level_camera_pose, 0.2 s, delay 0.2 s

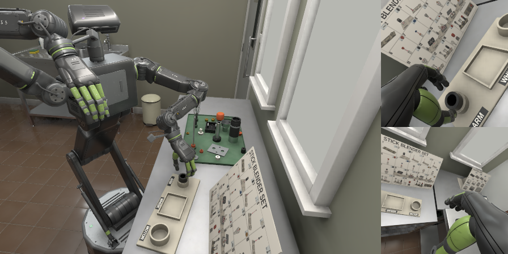R -264 279 564, 0 100 0, 78 0 -63, 96, tips 15 -12 123, 21 106 124, 4 106 125, -13 107 122, -28 104 102. L -11 637 710, 1 100 -1, -77 1 64, 46, tips 15 -16 124, 24 -77 126, 6 -78 126, -10 -41 61, -22 -40 55. Base. Camera 721, 2 51 86, 100 -3 0
R434570391500600500578500437096t500500500i500500500m500500500r500500500l500500500 L497659427501600499423501564046t500500500i500500500m500500500r500500500l500500500 B500500500

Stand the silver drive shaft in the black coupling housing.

L497658427501600499423501564046i500499500m500501499r500500504l501501505
